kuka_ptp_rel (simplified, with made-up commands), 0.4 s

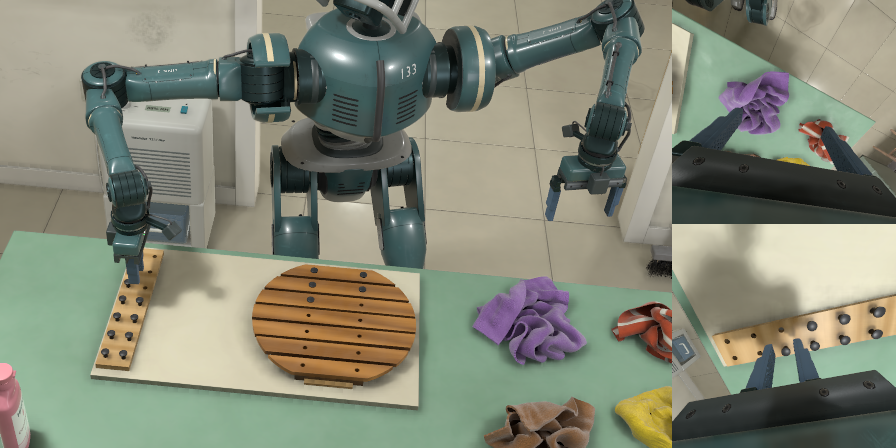R joints 107 96 -112 106 -93 86 -66, 335 -504 852, 0 1 -100, 97 -24 -1, 27. L joints -30 129 32 100 122 -81 28, 437 338 1017, 0 0 -100, 0 100 0, 110. Torso joints 321. Base. Camera 1766 -457 2218, -73 18 -66, 18 98 6

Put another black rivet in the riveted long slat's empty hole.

R: PTP_REL {A1 3.02, A2 1.52, A3 -2.40, A4 -1.89, A5 -0.58, A6 0.64, A7 -3.17}
L: PTP_REL {A1 -0.06, A2 -0.05, A3 -0.07, A4 0.14, A5 -0.10, A6 0.17, A7 0.07}
SET_torso({t1 1.3})
